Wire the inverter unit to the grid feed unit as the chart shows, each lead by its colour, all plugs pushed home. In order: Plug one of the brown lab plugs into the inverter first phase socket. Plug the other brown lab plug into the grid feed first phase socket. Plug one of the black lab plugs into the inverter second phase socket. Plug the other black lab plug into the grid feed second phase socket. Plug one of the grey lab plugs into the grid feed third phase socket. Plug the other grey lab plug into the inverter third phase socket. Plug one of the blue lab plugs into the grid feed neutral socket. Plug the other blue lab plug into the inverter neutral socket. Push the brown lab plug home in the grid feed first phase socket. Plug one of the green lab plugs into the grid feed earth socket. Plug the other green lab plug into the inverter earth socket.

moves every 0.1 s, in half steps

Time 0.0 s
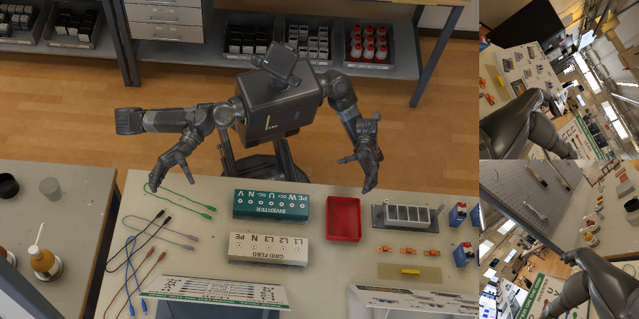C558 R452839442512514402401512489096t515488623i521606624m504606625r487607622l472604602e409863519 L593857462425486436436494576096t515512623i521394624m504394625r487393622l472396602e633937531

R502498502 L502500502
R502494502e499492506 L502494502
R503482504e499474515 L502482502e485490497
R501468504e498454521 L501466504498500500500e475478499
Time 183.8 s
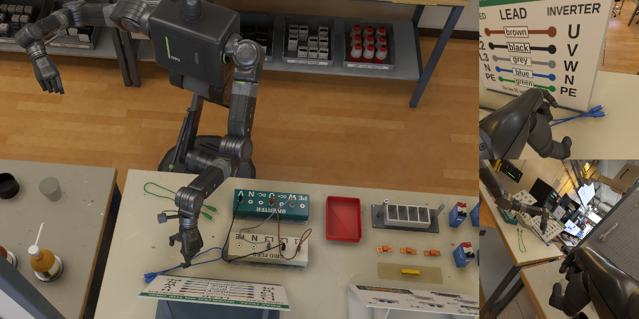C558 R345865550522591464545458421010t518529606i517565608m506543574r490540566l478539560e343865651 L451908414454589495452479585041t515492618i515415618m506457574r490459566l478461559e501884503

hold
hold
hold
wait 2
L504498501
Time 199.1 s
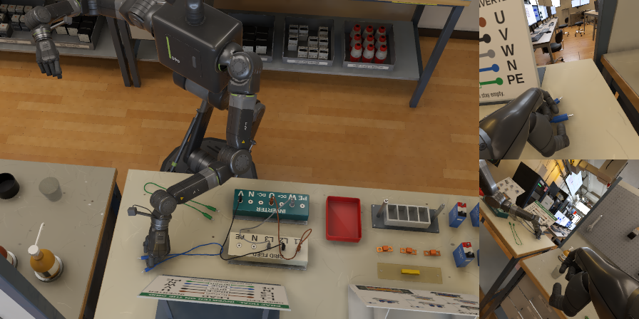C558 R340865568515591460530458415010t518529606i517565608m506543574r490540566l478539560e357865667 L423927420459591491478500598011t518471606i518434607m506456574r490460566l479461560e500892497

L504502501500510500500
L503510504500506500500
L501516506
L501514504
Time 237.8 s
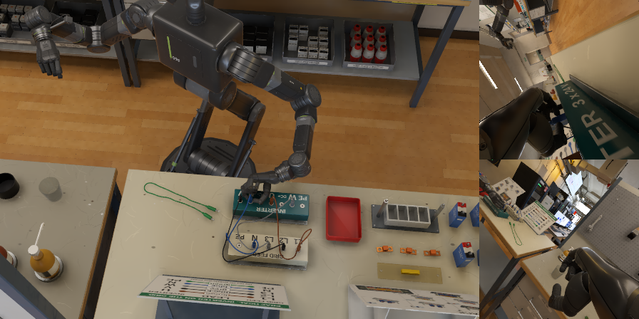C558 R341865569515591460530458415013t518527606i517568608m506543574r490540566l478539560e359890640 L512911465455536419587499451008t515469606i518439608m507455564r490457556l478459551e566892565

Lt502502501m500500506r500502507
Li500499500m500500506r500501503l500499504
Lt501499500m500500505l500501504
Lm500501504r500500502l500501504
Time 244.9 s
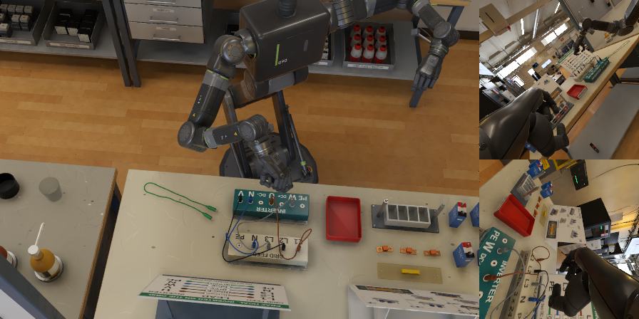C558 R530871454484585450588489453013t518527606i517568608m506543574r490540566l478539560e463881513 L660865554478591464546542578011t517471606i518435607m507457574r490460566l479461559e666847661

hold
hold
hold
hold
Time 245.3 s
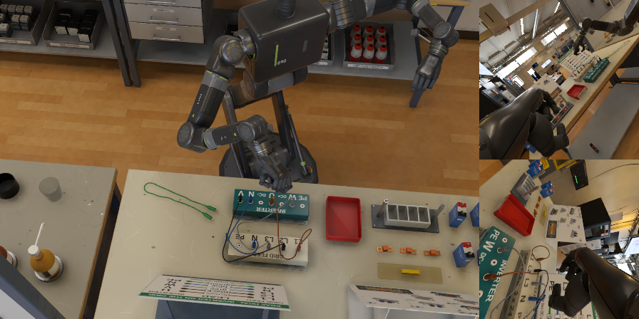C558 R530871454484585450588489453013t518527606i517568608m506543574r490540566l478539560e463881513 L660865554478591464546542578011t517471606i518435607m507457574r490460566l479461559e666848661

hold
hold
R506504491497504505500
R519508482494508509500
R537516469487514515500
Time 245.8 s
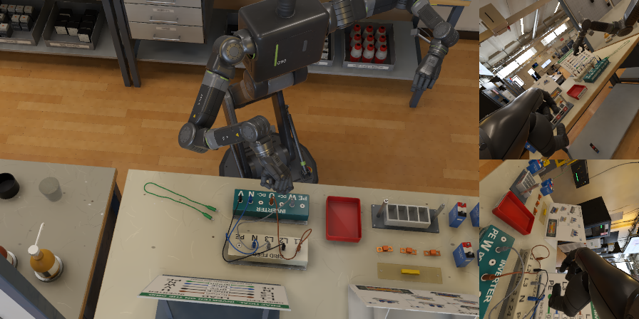C558 R531872452480584449587491451013t518527606i517568608m506543574r490540566l478539560e465881512 L660865554478591464546542578011t517471606i518435607m507457574r490460566l479461559e666848661

R549520456481520520500
R557526448478522525500
R559526446479524526500
R559528446477524529500
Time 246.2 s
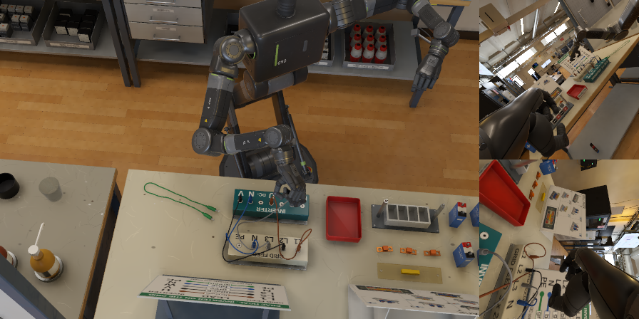C558 R541876443462573443580496441013t518527606i517568608m506543574r490540566l478539560e478881508 L660865554478591464546542578011t517471606i518435607m507457574r490460566l479461559e666848661

R559530446477524527500
R557532446477524527500
R555532447479524526500
R553534447479524526500
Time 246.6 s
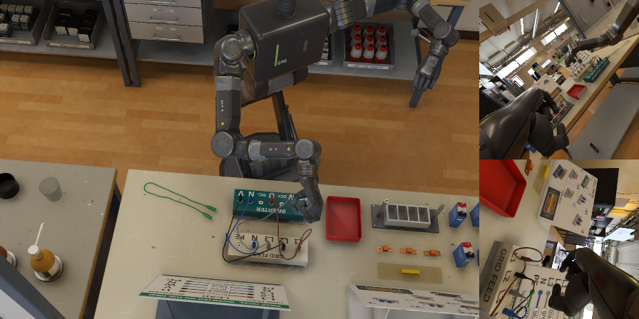C558 R551881433441556442570500429013t518527606i517568608m506543574r490540566l478539560e495880505 L660865553478591464546542578011t517471606i518435607m507457574r490460566l479461559e666848661

R550536450480522524500
R533544461483514517500
R514552475490508510500
R495560485
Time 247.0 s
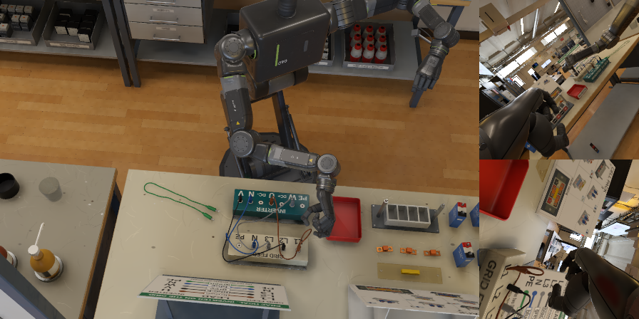C558 R559889426428541444562500421013t518527606i517568608m506543574r490540566l478539560e509879506 L661865553478591464546542578011t517471606i518435607m507457574r490460566l479461559e666847661

R488564490
R486564492
R489564494
R486554492
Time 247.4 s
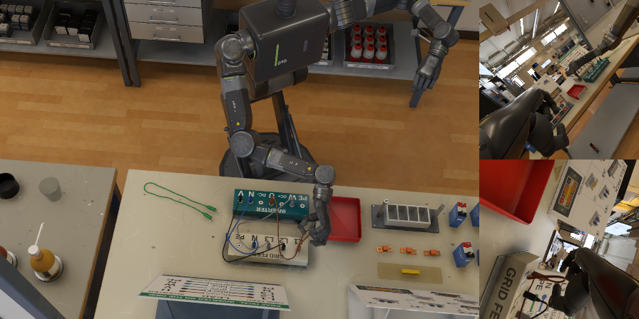C558 R557901424428541444561500421013t518527606i517568608m506543574r490540566l478539560e508882508 L660865553478591464546542578011t517471606i518435607m507457574r490460566l479461559e666847661

R484544491
R479530488
R477520486m500500501
R475514484
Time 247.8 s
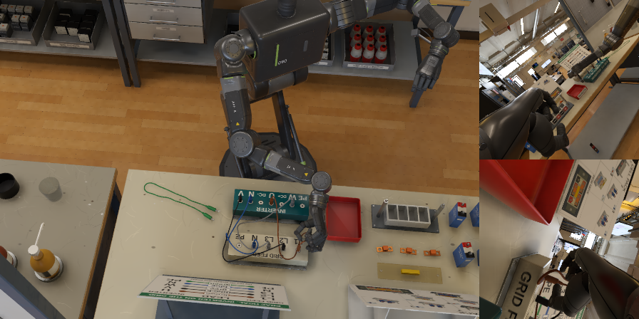C558 R554908422428541444561500421013t518527606i517568608m506543574r490540566l478539560e507884509 L660865553478591464546542578011t517471606i518435607m507457574r490460566l479461559e666847661

R475512484
R477510486
R484506491
R489504494
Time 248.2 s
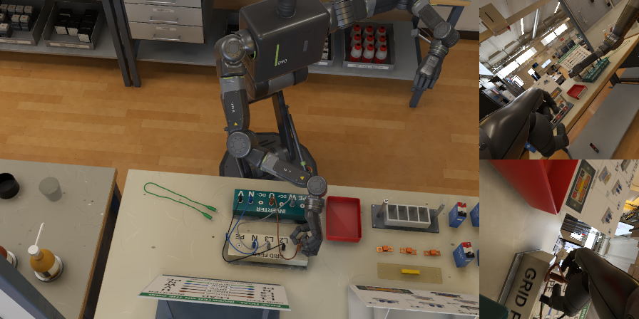C558 R551910419428541444561500421013t518527606i517568608m506543574r490540566l478539560e505884509 L660865553478591464546542578011t517471606i518435607m507457574r490460566l479461559e666847661

hold
R494500499
hold
hold
Rr499500500
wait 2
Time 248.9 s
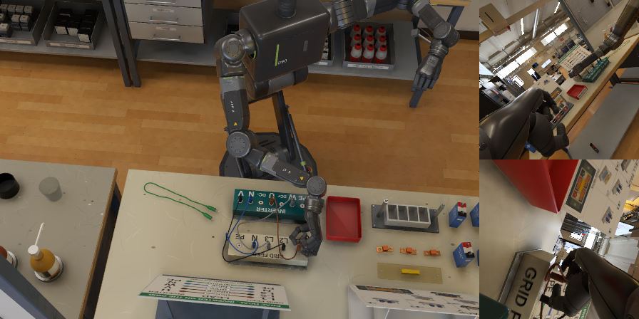C558 R550910419428541444561500421014t518527606i517568608m506544574r489540566l478539560e505884509 L660865553478591464546542578011t517471606i518435607m507457574r490460566l479461559e666847661

Rm500501501
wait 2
Ri500499500r501500500
Rt500505500i501495500m500500501
R493500497
Ri500495500
Ri500495500
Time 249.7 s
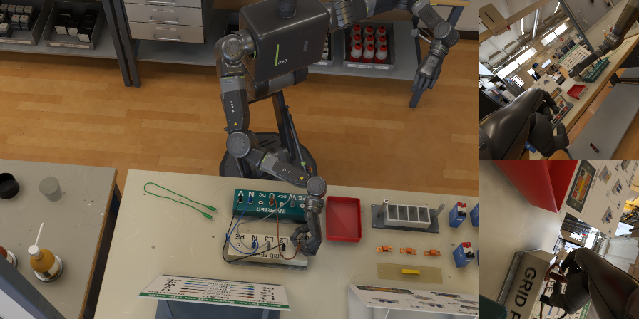C558 R550910419428541444562500421006t518531606i518562608m506544574r490540566l478539560e505884509 L660865553478591464546542578011t517471606i518435607m507457574r490460566l479461559e666847661

R494500499i500495500
Rt500501500i501495500
Rt500503500i501495500
Rt500504500i500497500
Rt500506497i501494496m500499499r500500499l501501499
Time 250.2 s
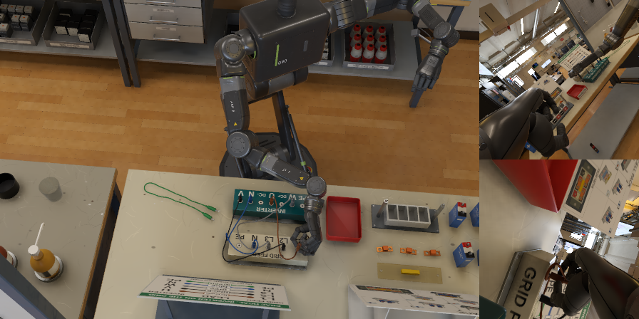C558 R550910419428541444561500421003t518533607i519557609m506544575r490540566l478539560e505884509 L660865553478591464546542578011t517471606i518435607m507457574r490460566l479461559e666847661

Rt501513493i502487492m500500497r500500497l501500497
Rt502518489i504482488
Rt502517490m500500497r500500497l501500497
R496498501m500500497r500500497l501501497
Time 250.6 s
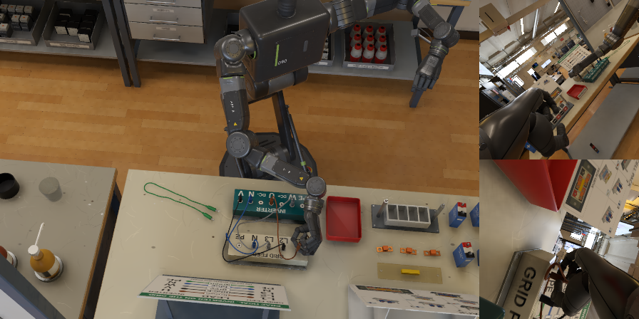C558 R550910418428541444561500421000t518535605i519556608m506544571r490540563l479539557e505884509 L660865553478591464546542578011t517471606i518435607m507457574r490460566l479461559e666847661

R496494501t502517491m500500497
R496490501m500500497r500500497l500500498
R496486501m500500497r500500497l500500498
R496484501
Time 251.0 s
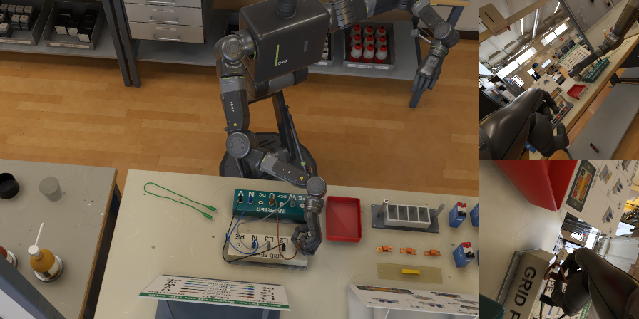C558 R550910419428541444561501421000t518535606i519556608m506545568r491540560l479540554e505884509 L660865553478591464546542578011t517471606i518435607m507457574r490460566l479461559e666847661

R496484501m500500497r499501497l500501498
R496484501
Rm500500497
Rr500501499l500501499
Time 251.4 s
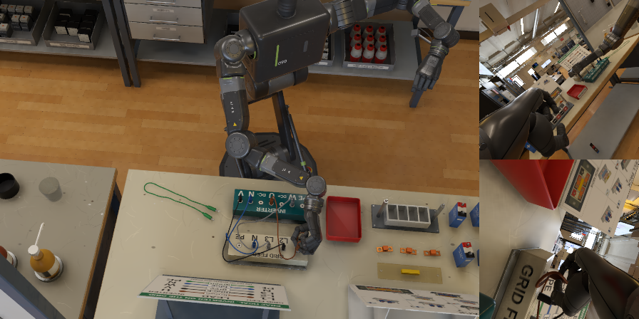C558 R550908419428541444561500421000t518535606i519556608m507545565r490541557l479541552e505884508 L660865553478591464546542578011t517471606i518435607m507457574r490460566l479461559e665848661

hold
hold
R498500498500500500500m500500499r500502499
R500500500501500504500
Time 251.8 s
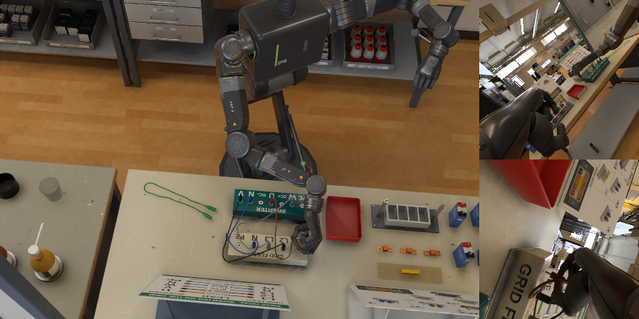C558 R550908419428541444561500421000t518535606i519556608m507545563r490542556l478541551e505884508 L660865553478591464546542578011t517471606i518435607m507457574r490460566l479461559e666847661

R502500500500500510500
R502502502501500514500
R502502500500500512500
R500502500501500508500
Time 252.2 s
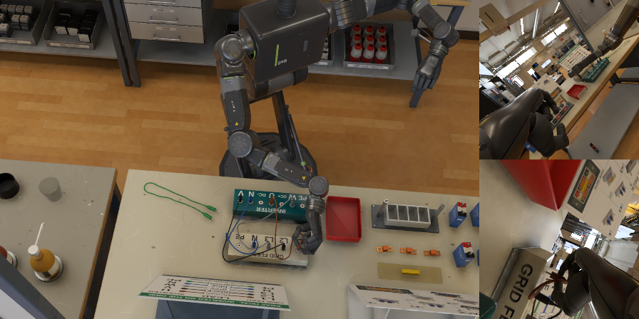C558 R551908419425536444561505421000t518535606i519556608m507545563r490543556l478541551e507883508 L660865553478591464546542578011t517471606i518435607m507457574r490460566l479461559e666847661

hold
hold
R498506502e500496498
R498512502
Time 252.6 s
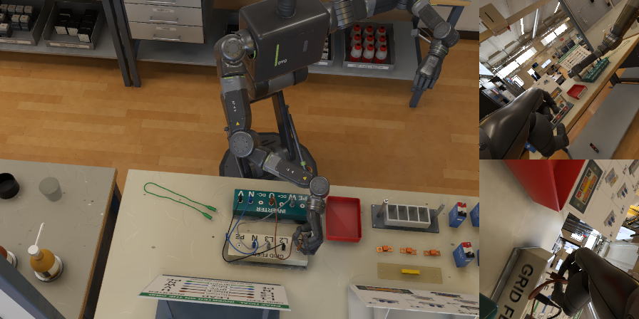C558 R551908419425535444561506421000t517535606i519556608m507545563r490543556l478541551e508882508 L660865553478591464546542578011t517471606i518435607m507457574r490460566l479461559e666847661

R496518503
R494522503
R494522503
R494526503
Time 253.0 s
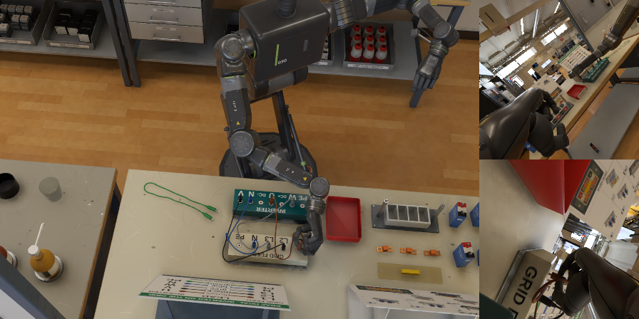C558 R551910419425534444561505421000t516535605i519556608m507545563r490543556l478541551e508882508 L660865554478591464546542578011t517471606i518435607m507457574r490460566l479461559e666847661

R494528503
R494530503
hold
hold
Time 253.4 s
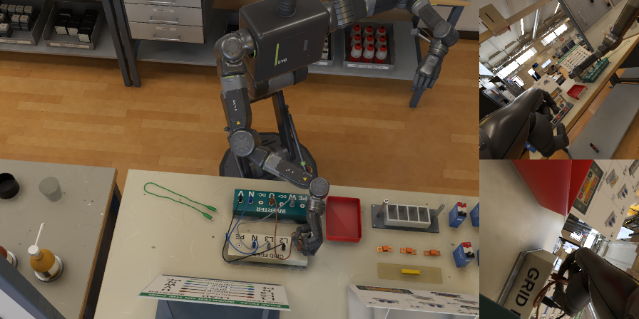C558 R551911419425534444561504421000t515535605i519556608m507545563r490543556l478541551e508883508 L660865554478591464546542578011t517471606i518435607m507457574r490460566l479461559e666847661

hold
R494520501
R494512501
R496506501
R496502499
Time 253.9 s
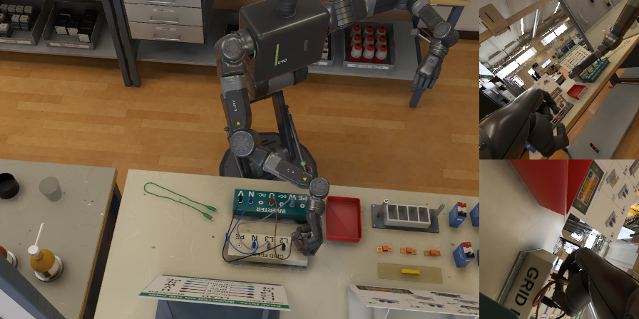C558 R551910419425535444561505421000t516535605i519556608m507545563r490543556l478541551e508883508 L660865554478591464546542578011t517471606i518435607m507457574r490460566l479461559e666847661

R496502499
R496502501
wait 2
Ri504483489
Rt502512494i502489493m500500503r500499502l500500501
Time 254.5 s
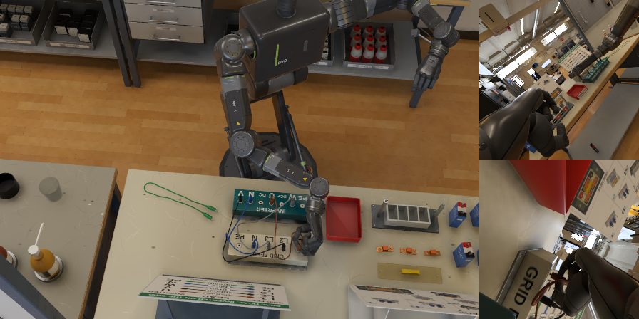C558 R551910419425535444561506421000t517535606i519556608m507545563r490543556l478541551e508883508 L660865553478591464546542578011t517471606i518435607m507457574r490460566l479461559e666847661

Rt501502499i500500498m500499506r500499504l500499503
Rt501495502i499508500m500499511r500496507l500499505
Rt501493502i497509500r500498508l500499504
Rt501493502i498508500r500499507
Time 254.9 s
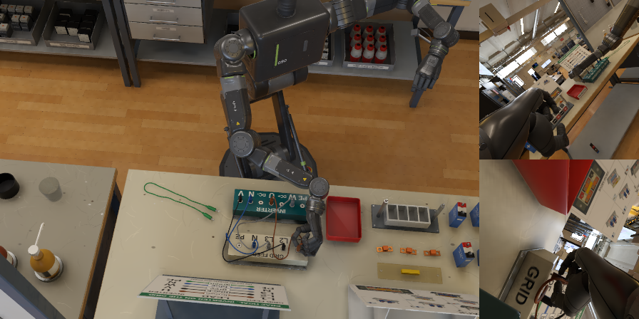C558 R551911419425535444561506421006t517531607i518563608m507543572r490540562l478540556e508883508 L660865553478591464546542578011t517471606i518435607m507457574r490460566l479461559e666847661

Rt500497500i499503500r500501506l500500502
Rt500500499r500500504
Ri500499500
Rr499500501l501500501
Rl501499502
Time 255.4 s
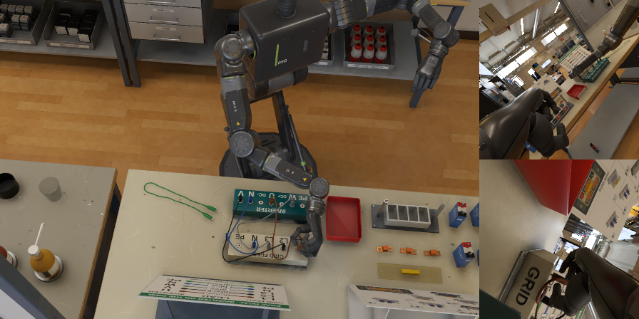C558 R551911419425535444561506421011t517529607i517565608m507544574r490540568l478540558e508883508 L660865553478591464546542578011t517471606i518435607m507457574r490460566l479461559e666847661

R496496499499500494500
R496492499498500490500r500500499
R494488501499500486500
R494488501500500488500
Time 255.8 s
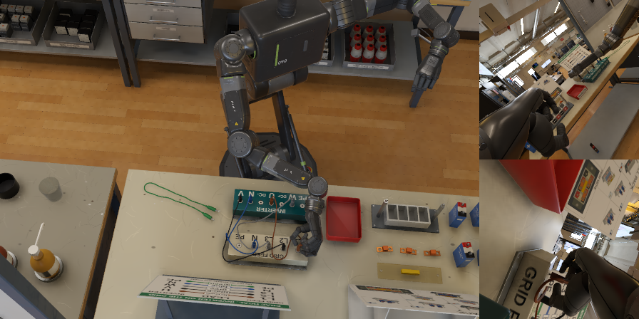C558 R550910419427539444561502421010t517529607i517565608m507544574r490540567l479539559e506883508 L660865553478591464546542578011t517471606i518435607m507457574r490460566l479461559e666847661

Rr500500499
R496496499499500496500
hold
hold
Rr501500499
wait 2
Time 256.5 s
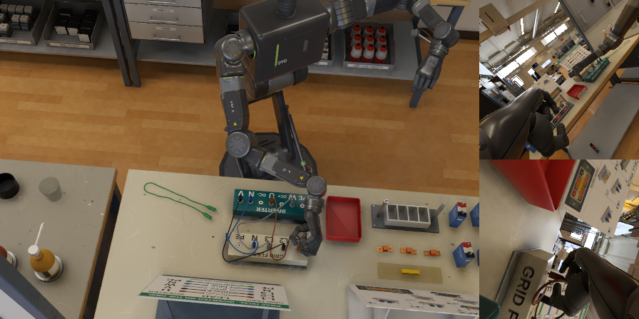C558 R550909419428541444561500421010t517529607i517565608m507544574r491540565l479539559e505883508 L660865553478591464546542578011t517471606i518435607m507457574r490460566l479461559e666847661

R496498501
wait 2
R496498501t500503500i500497500r499500501
Rt500505500i501495500
hold
Ri501495500
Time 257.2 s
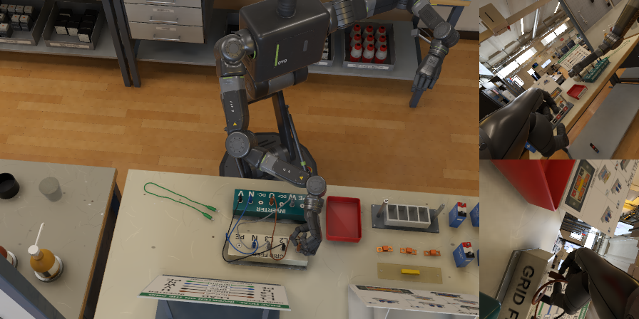C558 R550909419428541444561500421005t517533607i518561608m507544574r490540566l479539559e505883508 L660865553478591464546542578011t517471606i518435607m507457574r490460566l479461559e666847661

Ri500495500
Rt500501500i500495500
Rt500498499i500499499
Rt501506496i502493496m500500499r500501499l500500499
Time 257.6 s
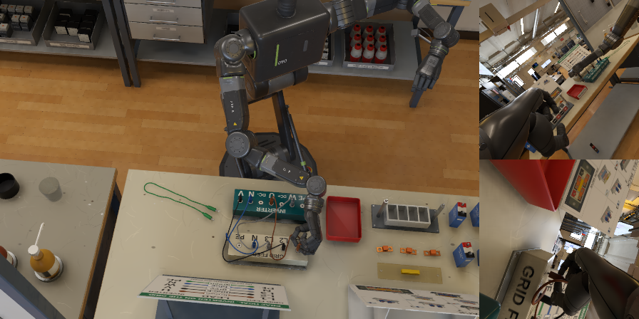C558 R550909419428541444561500421003t517533607i518558608m507544574r490540566l479539560e505883508 L660865553478591464546542578011t517471606i518435607m507457574r490460566l479461559e666847661

Rt502513493i503487492m500500497r500500497l500500497
Rt502518491i503483490l501500497
Rm500500497r500500497
Rm500500497r500500497l501501498
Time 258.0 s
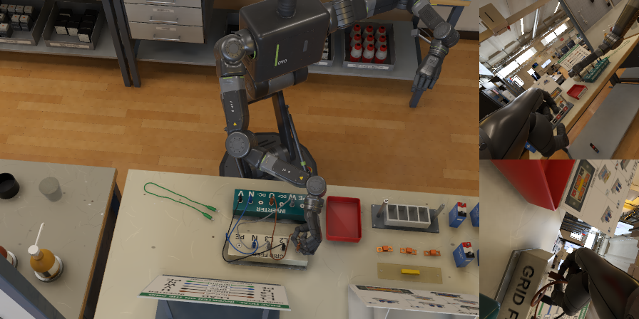C558 R550909419428541444561500421000t518536605i519557607m507544571r490540563l479539557e505883508 L660865553478591464546542578011t517471606i518435607m507457574r490460566l479461559e666847661

Ri503484490m500500497l501500498
Rt502516491i503483490m500500497r500500497l500500498
Rm500500497r500501497l500500498
hold
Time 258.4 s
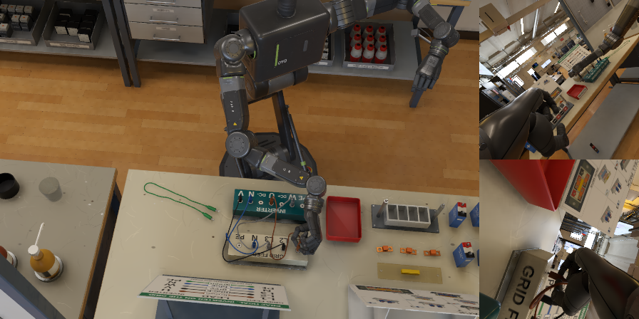C558 R550909419428541444561500421000t518536606i518557608m507544567r490540560l479540554e505883508 L660865553478591464546542578011t517471606i518435607m507457574r490460566l479461559e666847661

Ri504483489m500500497r500501498l500501498
hold
Rm500501498r500501498l500501498
hold
R496500501
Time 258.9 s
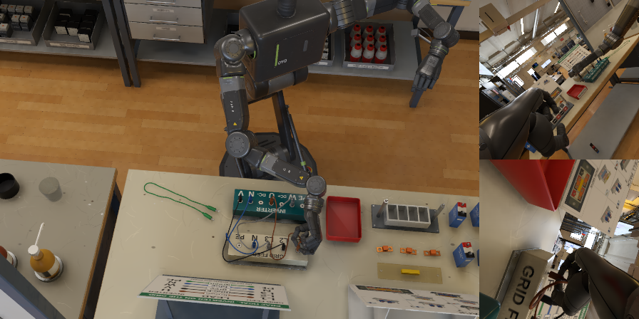C558 R550909419428541444561500421000t518536606i518557608m507545564r490542557l478541551e505883508 L660865553478591464546542578011t517471606i518435607m507457574r490460566l479461559e666847661

R496502501m500501499r500501499l500501499
R496508501
R496512503
R496516503
R494520503
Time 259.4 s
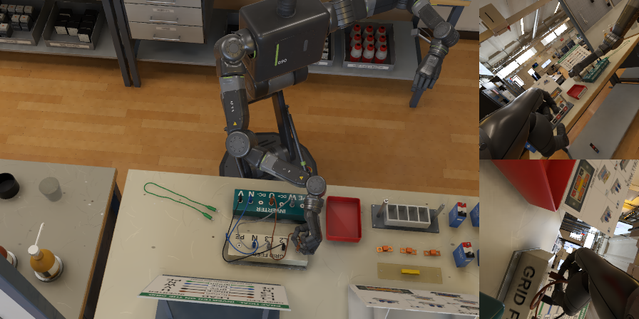C558 R550909419428540444561499421000t517536605i518557608m507546563r490542556l478542551e505884508 L660865554478591464546542578011t517471606i518435607m507457574r490460566l479461559e666847661

R495524505
R495528505
R494528503
R494524501
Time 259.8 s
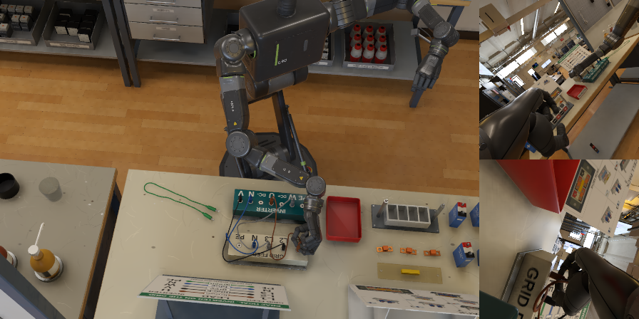C558 R550911419428540443561498421000t517536605i518557608m507546563r490542556l478542551e505884509 L660865554478591464546542578011t517471606i518435607m507457574r490460566l479461559e666847661

hold
hold
hold
R494516501
R494510501
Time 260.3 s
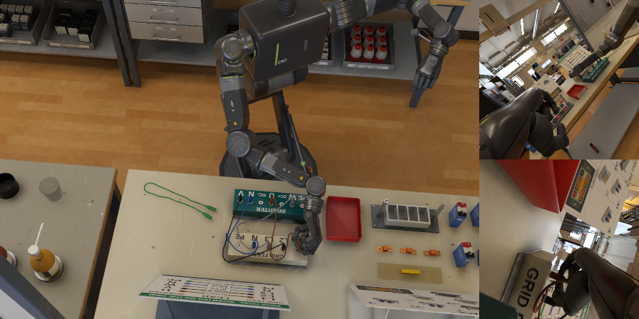C558 R550911419428541443561499421000t517536605i518557608m507546563r490542556l478542551e505884509 L660865554478591464546542578011t517471606i518435607m507457574r490460566l479461559e666847661

R496504501
R496498499
hold
hold
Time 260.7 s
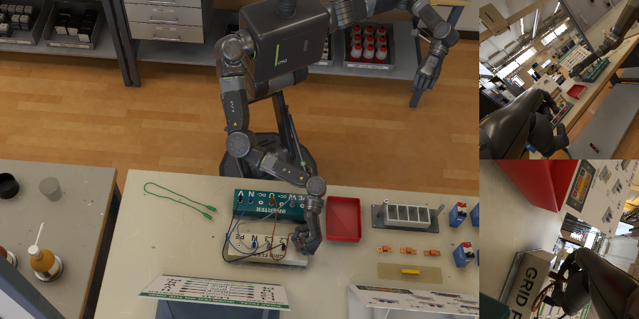C558 R550910419428541444561500421000t518536605i518557608m507546563r490542556l478542551e505884509 L660865553478591464546542578011t517471606i518435607m507457574r490460566l479461559e666847661

hold
Rt501514492i503485491m500499501r499500501l500499501
Rt501506496i502493495m500499505r499500503l501498502
Rt500496500i500504499m500497508r500498508l500499505
Rt500493501i499508500m500499507r500499506l501498505
Rt499493502i498508500m499500506
